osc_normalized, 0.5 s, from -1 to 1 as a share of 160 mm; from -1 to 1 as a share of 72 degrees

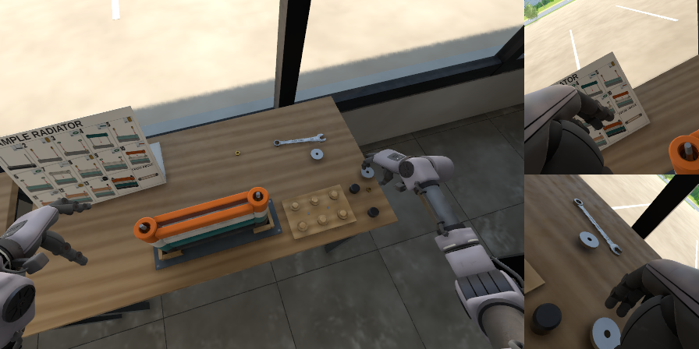R 476 -509 70, 0 0 -100, 97 25 0, 60, tips 15 9 124, 24 84 125, 5 84 125, -11 40 66, -27 37 60. L 450 311 336, 0 -20 -98, -100 0 0, 96, tips 15 12 123, 26 -105 124, 5 -106 125, -16 -106 122, -40 -102 103. Base. Head -17 64. Camera 219 -18 874, 42 -13 -90, -30 -96 0

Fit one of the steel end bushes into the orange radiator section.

[0.176, -0.070, -0.250, 0.000, 0.000, 0.000, -0.26, 0.000, 0.000, 0.000, 0.000, 0.000, 0.000, 0.000, 0.000, 0.000, 0.000, 0.000, 0.000, 0.000, 0.000, 0.000, 0.000, 0.000, 0.000, 0.000, 0.000, 0.000, -1.00, 0.000, 0.000, 0.000, 0.000, 0.000, 0.000, 0.000, 0.000, 0.000, 0.000, 0.000, 0.000, 0.000, 0.000, 0.000, 0.000, 0.000, 0.000, 0.000, 0.000]
